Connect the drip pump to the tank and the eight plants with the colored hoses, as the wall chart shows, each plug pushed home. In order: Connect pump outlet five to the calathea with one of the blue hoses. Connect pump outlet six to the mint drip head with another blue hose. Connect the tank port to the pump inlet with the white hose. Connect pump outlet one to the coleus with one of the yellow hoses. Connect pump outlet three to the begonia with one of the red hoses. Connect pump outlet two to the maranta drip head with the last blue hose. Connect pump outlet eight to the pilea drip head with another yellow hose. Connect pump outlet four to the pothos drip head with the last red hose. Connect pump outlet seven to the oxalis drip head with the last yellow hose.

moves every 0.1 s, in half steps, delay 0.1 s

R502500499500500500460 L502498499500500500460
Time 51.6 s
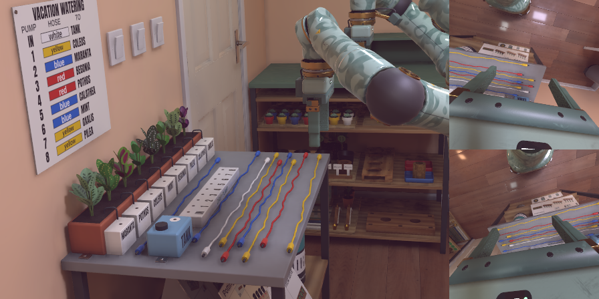C517 R585579664500600500470500405110e623542725 L544593573499600501470501405110e566558507

R502498499500500500460 L500498500500506500460
R502498499500500500460 L496498501498514501460
R500498500500500500460 L492498501496530499460e497490510
R500500500500500500460 L487498500496550499467e497490510
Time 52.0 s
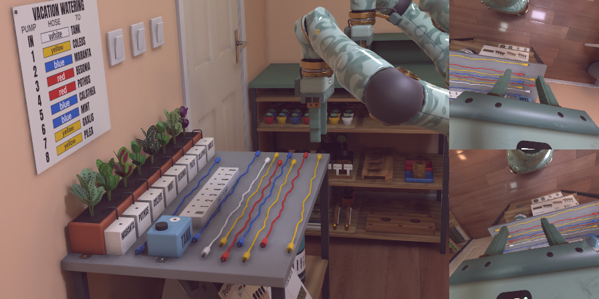C517 R586579664500600500470500405053e623542725 L544593573499600500463500407037e566558507

R502500499500500500481 L481496500493570498500e496484514
R502500499 L475494502490584497500e492484520
L473494503490592497500e492482524
L473496503490596495500e490486525
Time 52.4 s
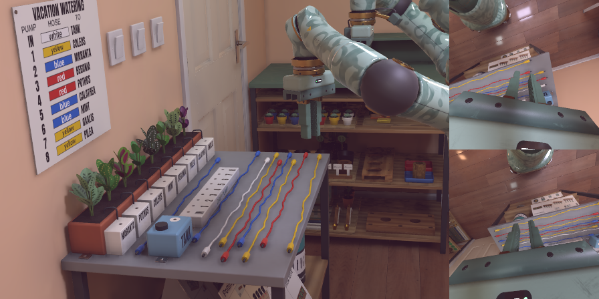C517 R585579664500600500470500405019e622542725 L539592573500600494416496446019e564554512

L473496501489596493500e492484524
L473498501488596491500e489488527
L472498504488598489500e489490527
L471500502487598488500e487494528
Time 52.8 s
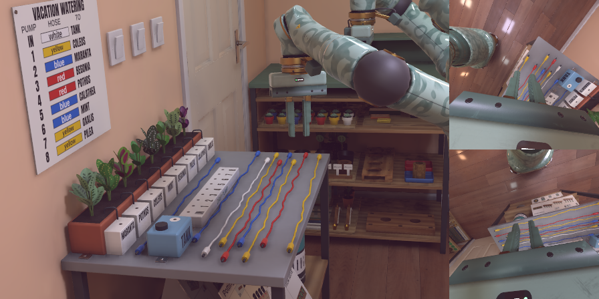C517 R585579664500600500470500405019e622542725 L533592574499599486401501513019e562552517

L473500501488596485500e489492527
L473502503488596483500e487496528
L473502503487596481500e487498528
L473504501486596479500e488500526
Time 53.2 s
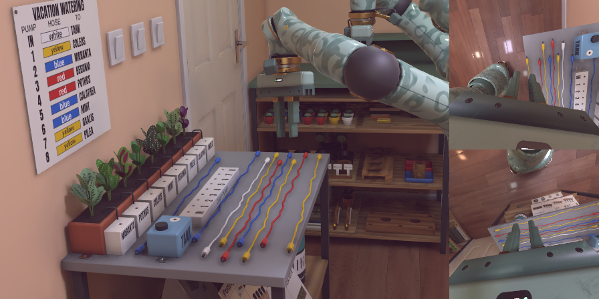C517 R585579664500600500470500405019e623542725 L527592574498598478433515573019e559551523

L473506501488594477500e490496527
L473508501487594475500e494488530
L472508504487594475500e496484531
L471508502486594473500e496486531
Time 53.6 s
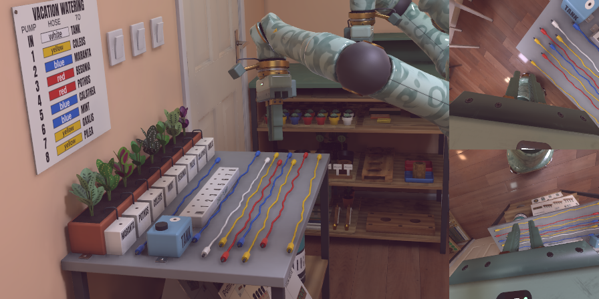C517 R585579664500600500470500405019e622542725 L521594575498596471489529595019e558550528

L473510501485594469500e494494530
L473512501486592467500e492498531
L473512503486592467500e487506530
L473512501485592465500e486514526
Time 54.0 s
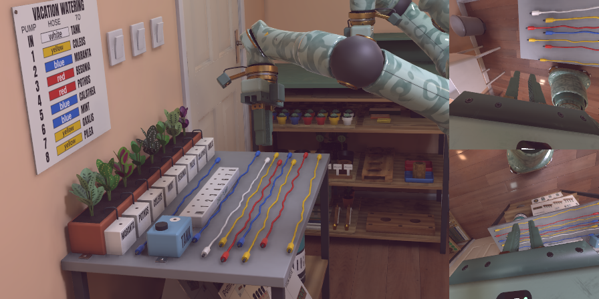C517 R585579664500600500470500405019e623542725 L515596575497593463556532576019e556548535

L473514501484590461500e487512530
L471516502484588461500e485518529
L473514503485580463500e484522527
L479512501486568467500e485528518
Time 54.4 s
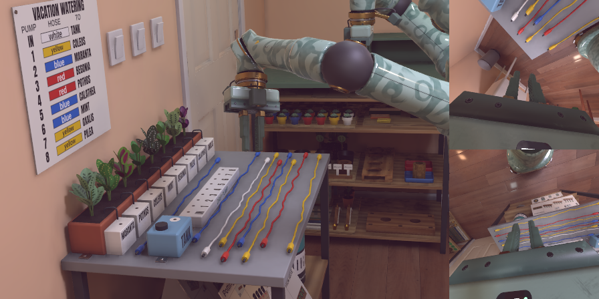C517 R585579664500600500470500405019e623542725 L508600576495589454598513515019e553552542

L485508501489550476500
L490506501494534483500
L496502501497518491500
hold
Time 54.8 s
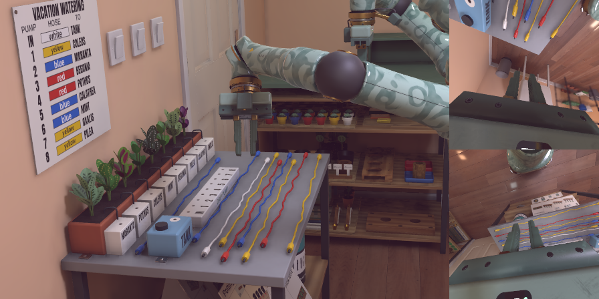C517 R585579664500600500470500405019e623542725 L506601576494587451599500488019e551556544

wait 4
R502498499 L502498499
hold
hold
L502498499
hold
R501500497498498501500
R502502493496498499500
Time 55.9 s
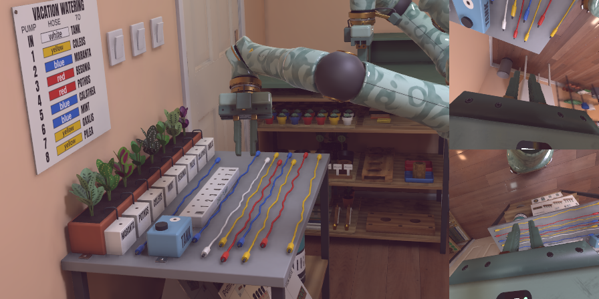C517 R585579664500600500470500405019e623542725 L506601576494587450599500488019e551556544

R500504487492498501500e498504501
R498506484489496500500e501504504
R497508480485494499500e499506503
R497508473480494498500e498510505
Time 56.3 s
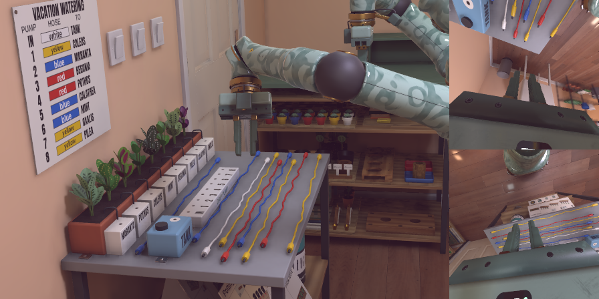C517 R585580662500600493472494404019e622544725 L506601576494587450599500488019e551556544

R495508468477494500500e498512507
R495506462472494499500e499514509
R497504455468496499500e496516508
R496502448465498498500e498518511
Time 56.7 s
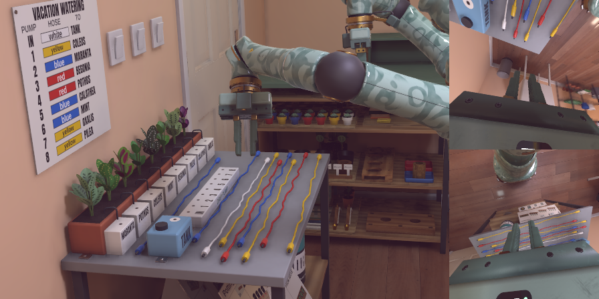C517 R584582654502597476477477406019e622546727 L506601576494587450599500488019e551556544

R495496444459500498500e500518511
R494488441454502495500e498524513
R491480438449506495500e496528514
R488472436447510493500e498526513
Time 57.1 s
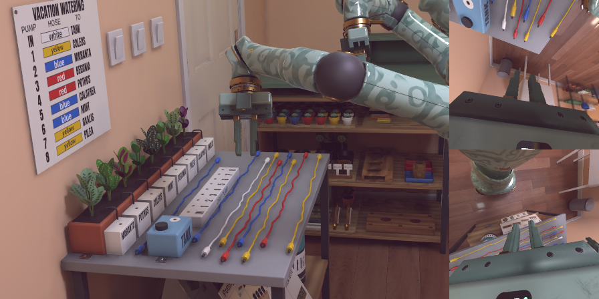C517 R582581643504586449475451416019e621551729 L506601576494587450599500488019e551556544

R482462438444514492500e500524513
R475452443439520490500e502530516
R464444451436526487500e502532516
R452438462435532483500e503530516 L502498499
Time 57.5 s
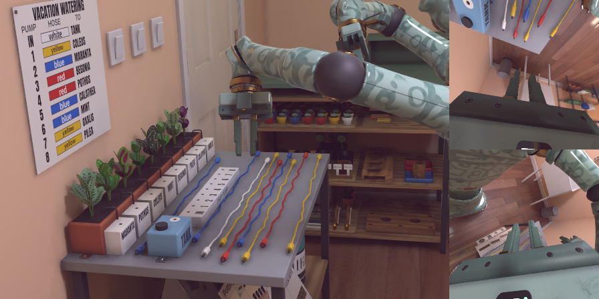C517 R577572630501558419463424446019e621556732 L506601576494587450599500488019e551556544

R439434477436540480500e503534516
R424434495436546476500e502538516
R412442514437550473500e503536516
R398454536439556471500e505532513
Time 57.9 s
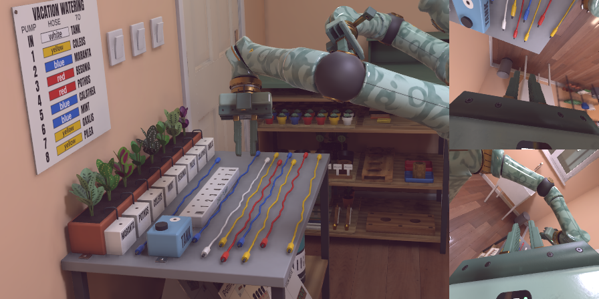C517 R564559627480519404442418496019e621562734 L506601576494587450599500488019e551556544

R389472558443562465500
R385492581446566462500
R382514599452570462500
R386540615460574459500e506530511
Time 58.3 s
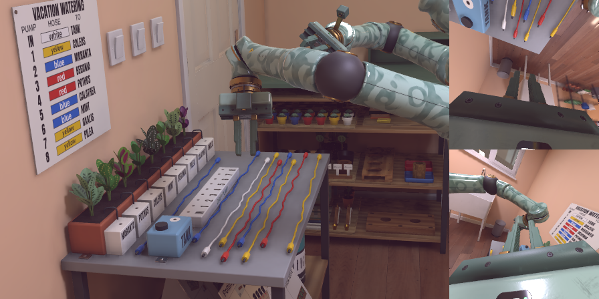C517 R543555637447494416435439546019e622567736 L506601576494587450599500488019e551556544

R394564627470576458500e503526508
R407590637484576455500e499516503
R422606644496576453500e496508499
R444618641510572450500e487500492
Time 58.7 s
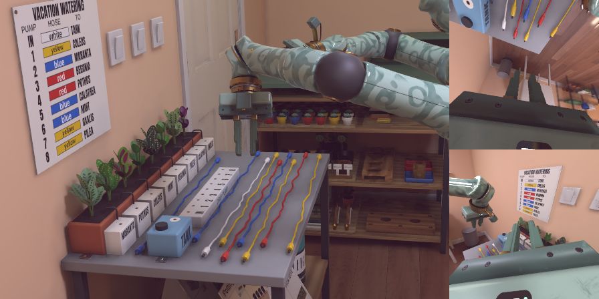C517 R521567663410501456457471586019e623572738 L506601576494587450599500488019e551556544

R467622635522566443500e478496487
R491616624533556437500e475488483
R514606610538544433500e474482482
R532590595542532432500e474480480
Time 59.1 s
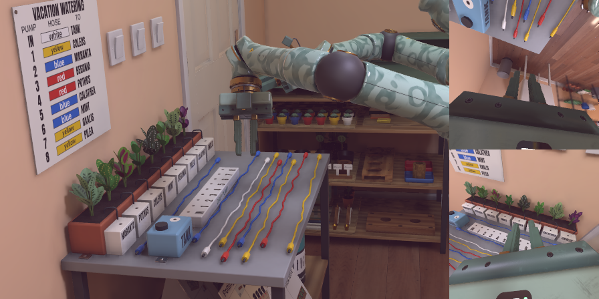C517 R513592691408540502489469595019e620572736 L506601576494587450599500488019e551556544

R545574579541522430500e473478478
R555558565538512427500e472474474
R561542553533504427500e474472473
R563524539530496430500e473472471
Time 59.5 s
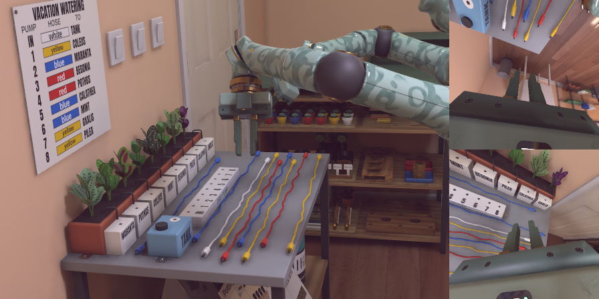C517 R521609709439573531484450585019e615568732 L506601576494587450599500488019e551556544

R561510529525490432500
R559498522519486434500
R557490516512482438500
R550484510508480444500
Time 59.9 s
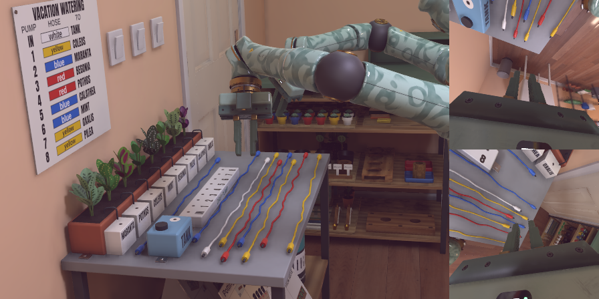C517 R534612715476587543454451574019e610562727 L506601576494587450599500488019e551556544

R543478506505478447500
R537476504502478453500
R532474501500478458500
R528474501499480462500
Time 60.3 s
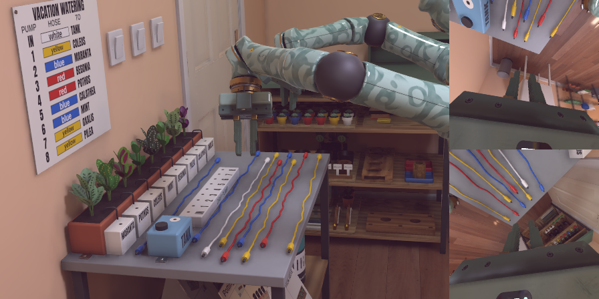C517 R543608717502589545428470563019e608558723 L506601576494587450599500488019e551556544

R523474498498482469500
R518478498497484473500
R515482499496486478500e494494489
R510484499498488482500e495498491
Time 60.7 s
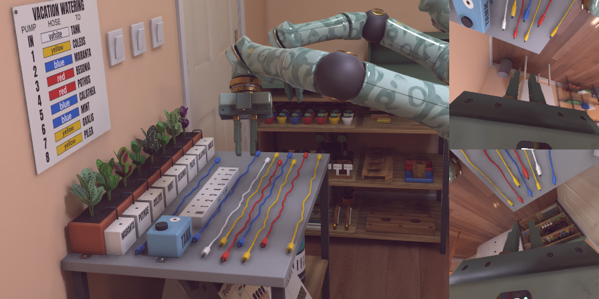C517 R548603717518588545415492551019e606554718 L506601576494587450599500488019e551556544

R508488499497490486500
R506490500499494492500
R504494501499498496500
hold
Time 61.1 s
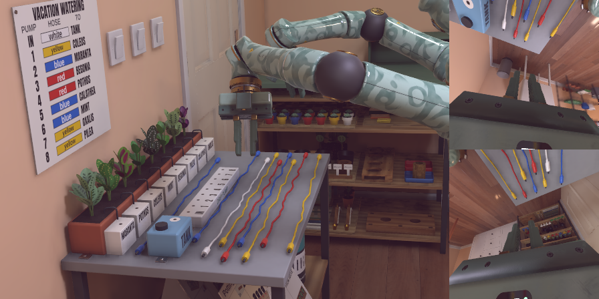C517 R549601717523587545411500546019e605554718 L506601576494587450599500488019e551556544

hold
hold
hold
B502500500
B504500500
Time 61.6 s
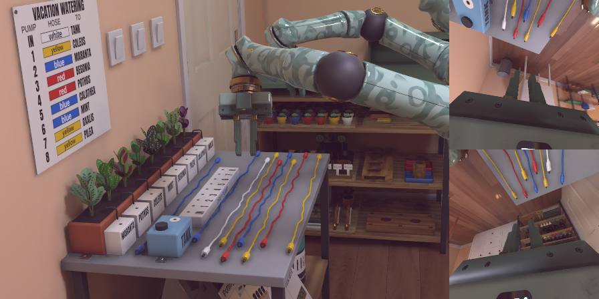C517 R549601717523587544411500546019e605554718 L506601576494587450599500488019e550556544

B506499501
B508499501
B510499501
B511499501
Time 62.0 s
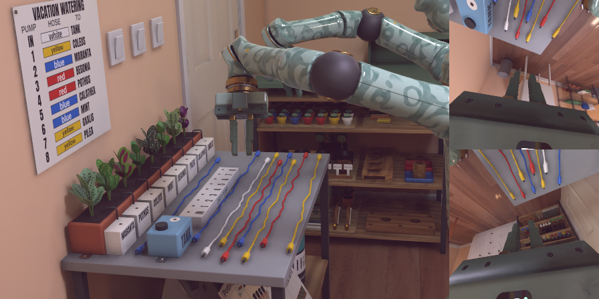C517 R547601718523587544411500546019e603554718 L503601577494587450599500488019e549556545

B512499501
B514499502
B516499502
B517499502
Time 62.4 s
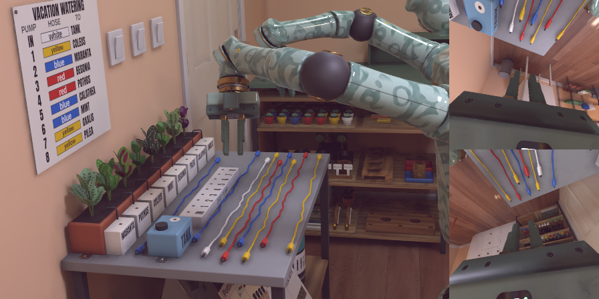C517 R541601719523587544411500545019e598554720 L499601578494587450599500488019e544556546

B518498502
B519498502
B519498502
B519498502
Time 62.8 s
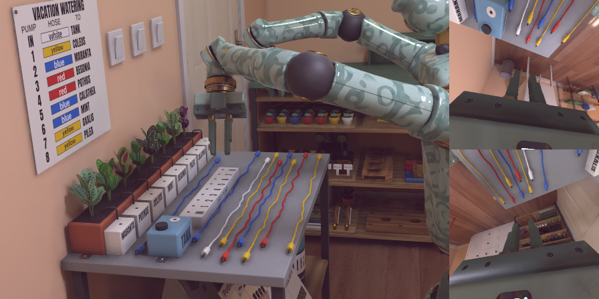C517 R533601722523587544411500545019e590554722 L492601580495587450599500489019e537556548

B520498502
R502498499 B520499502
B521499502
B520498502
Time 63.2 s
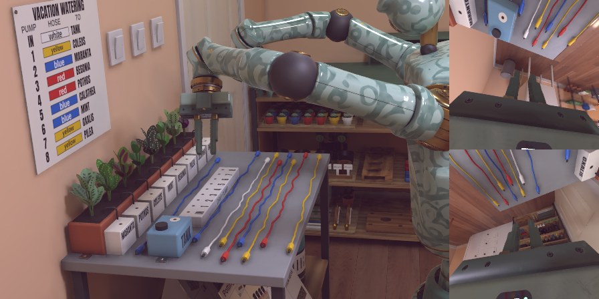C517 R524601724522587545410500544019e579554726 L483601582495587450599500490019e528556551

B519498502
B519498502
B518499502
B517499502
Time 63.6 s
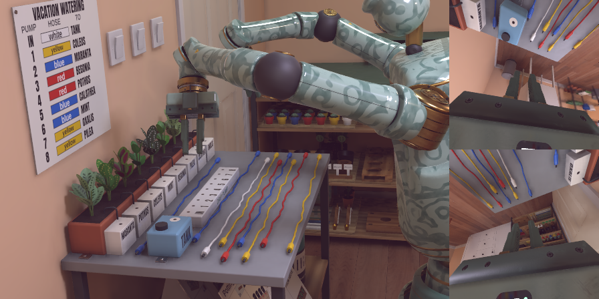C517 R516601726522587545410500544019e571554728 L476601584495587450600500490019e521556554

B516499501
B515498501
B513499501
B512499502
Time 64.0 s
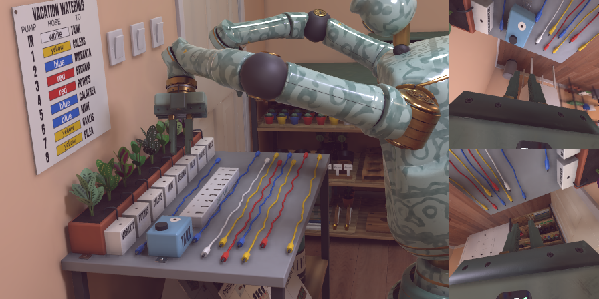C517 R509601728522587545410500544019e565554730 L470601586496587450600500491019e516556555

B510499501
B508499501
B507500501
B505500501
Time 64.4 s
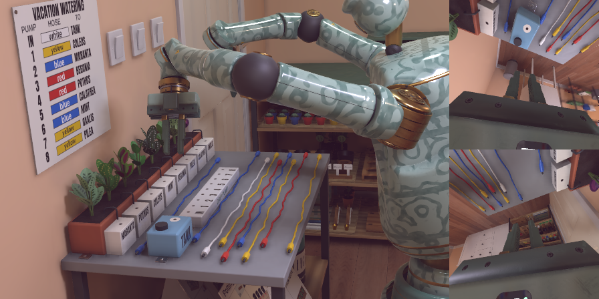C517 R506601729522587545410500543019e561554731 L467601587496587450600500491019e512556556

hold
hold
hold
hold
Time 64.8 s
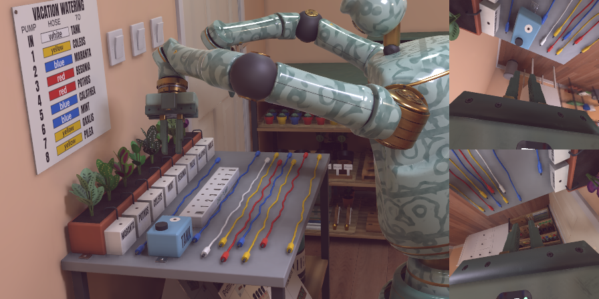C517 R505601729522587545410500543019e561554731 L466601586496587450600500491019e512556556

hold
R500502500 L500502500
R500514500e497516503 L500514500e496512501
R498530501e491534511 L498532501e491526497
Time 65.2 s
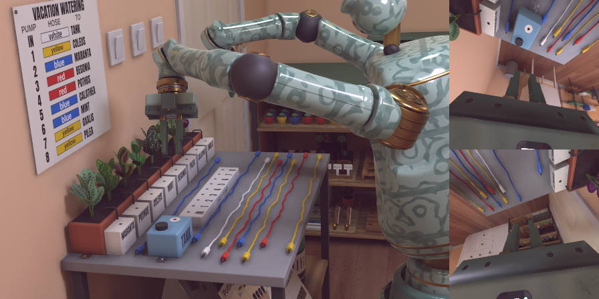C517 R505602729521587545410500543019e560555731 L466602586495587450600500491019e511557556

R498548501499500498500e490546516 L498548501499500498500e486538494
R498552501e490548516 L498550501e485542492
R502552499e490548516 L502550499e483542493
R500544500e492542515 L500546500e487538492
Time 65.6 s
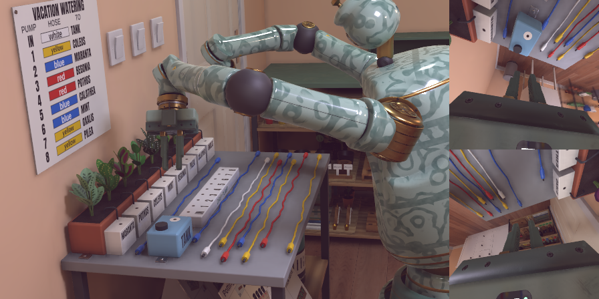C517 R504613729522587545410501543019e558565735 L465613587496587450600499491019e508566555

R502532499e494532513 L502534499e489528493
R504526499e496524508 L504526499e490524495
R504526499e496526508 L504526499e490524495
R500530500e495528510 L502532499e492526496
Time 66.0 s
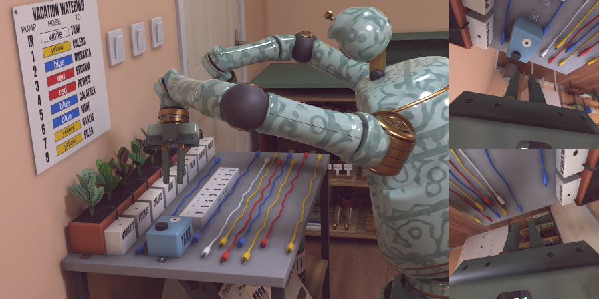C517 R505620729522587545410501543019e557571737 L466620587496587450600499491019e506572553

R503534501e495532512 L502534499e489530493
R504528501e497528511 L504528499e491528492
R506512498501500502500e500516506 Le496514495
L504498499501500502500
